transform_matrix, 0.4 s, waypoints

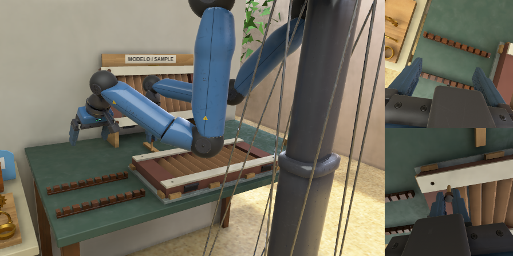R 529 80 125, 0 -1 -100, -13 -99 1, 17. L 419 391 216, 52 0 -85, 0 -100 0, 94. Base. Camera -503 769 558, 72 -63 -30, -65 -76 5
right matrix: 0.992 -0.130 -0.004 0.529 -0.130 -0.992 -0.005 0.080 -0.004 0.006 -1.000 0.125; gripper: 0.017
left matrix: 0.852 0.004 0.523 0.419 0.002 -1.000 0.004 0.391 0.523 -0.002 -0.852 0.216; gripper: 0.094
base: 0.000 0.000 0.000

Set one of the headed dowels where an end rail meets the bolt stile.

right matrix: 0.992 -0.130 0.000 0.538 -0.130 -0.992 0.001 0.120 0.000 0.000 -1.000 0.116; gripper: 0.000
